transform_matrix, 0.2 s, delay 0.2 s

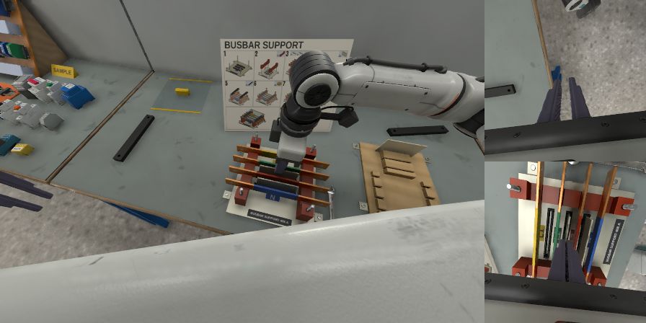R 353 -145 68, 0 0 -100, -92 38 0, 2. L 309 390 141, 0 0 -100, -92 39 0, 16. Base. Camera 137 -10 473, 53 -7 -85, -14 -99 0
right matrix: -0.381 -0.925 0.000 0.353 -0.925 0.381 -0.004 -0.145 0.004 -0.002 -1.000 0.068; gripper: 0.002
left matrix: -0.385 -0.923 0.003 0.309 -0.923 0.385 0.000 0.390 -0.001 -0.003 -1.000 0.141; gripper: 0.016
base: 0.000 0.000 0.000

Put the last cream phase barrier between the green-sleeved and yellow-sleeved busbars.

right matrix: -0.381 -0.925 -0.001 0.353 -0.925 0.381 -0.006 -0.145 0.006 -0.001 -1.000 0.068; gripper: 0.013
left matrix: -0.385 -0.923 0.002 0.310 -0.923 0.385 0.000 0.390 0.000 -0.002 -1.000 0.141
